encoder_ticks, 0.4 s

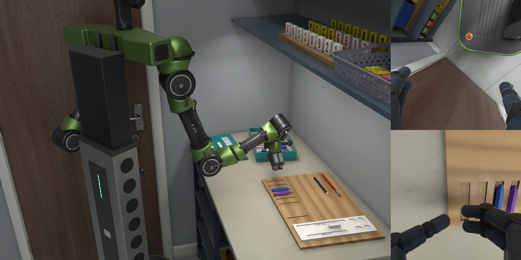R joints 30 11 105 34 -110 106, 477 -404 915, -8 -12 -99, -53 -84 14, 15, tips 0 -16 130, 12 15 131, -12 15 131. L joints 1 -48 125 0 -104 -1, 128 221 768, 21 0 -98, -98 0 -21, 126, tips 0 75 145, 12 -74 147, -12 -74 147. Torso joints 652. Base. Camera -924 -1322 1857, 64 65 -41, 70 -72 -4
2388,2172,3239,2438,795,3257,15,0,-16,130,12,15,131,-12,15,131,2057,1498,3470,2044,859,2038,126,0,75,145,12,-74,147,-12,-74,147,652,0,0,2048

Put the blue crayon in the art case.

2392,2170,3240,2440,793,3255,15,0,-16,130,12,15,131,-12,16,130,2041,1494,3473,2050,862,2055,126,0,75,145,12,-74,147,-12,-74,147,652,-13,-19,2009
